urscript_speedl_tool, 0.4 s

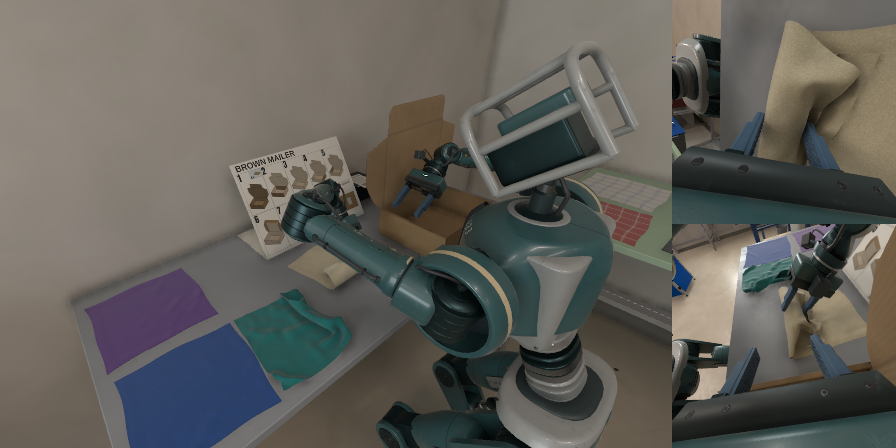R 199 473 870, -62 58 -53, -65 0 76, 70. L 44 586 781, 38 82 -43, -54 58 61, 53. Base. Camera 624, -1 52 86, 100 2 0

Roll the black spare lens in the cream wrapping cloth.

speedl(in_tool([0.000, 0.000, 0.000, 0.00, 0.00, 0.00]), a=5) # right
rq_move(92) # right
speedl(in_tool([0.000, 0.003, 0.005, 0.18, -0.01, 0.00]), a=5) # left
rq_move(141) # left
set_base([0.000, 0.000, 0.000])
